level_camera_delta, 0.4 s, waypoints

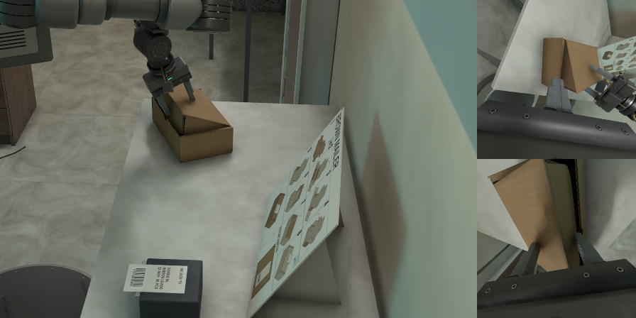R -131 900 1661, 27 92 27, -86 36 -37, 65. L -188 871 1848, 39 69 -60, 17 -70 -70, 0. Base. Camera 1010, 2 54 84, 100 -3 0

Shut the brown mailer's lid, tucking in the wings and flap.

R485508494493500515527 L500500500500500500500 B500500500
